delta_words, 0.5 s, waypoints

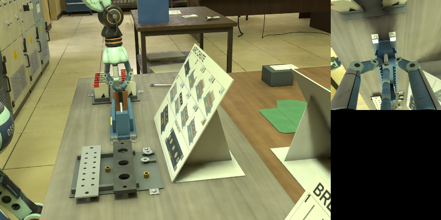R -181 426 1307, 5 100 -4, 87 -6 -48, 19, tips 0 -18 146, 14 7 145, -16 10 146. Base. Camera 530, -1 37 93, 100 3 0

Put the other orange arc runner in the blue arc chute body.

R left 1 up 42 away 56 tipaway 2 ccw 1 tipleft 2 open 6t500497500i504503502m499500499 B500500500
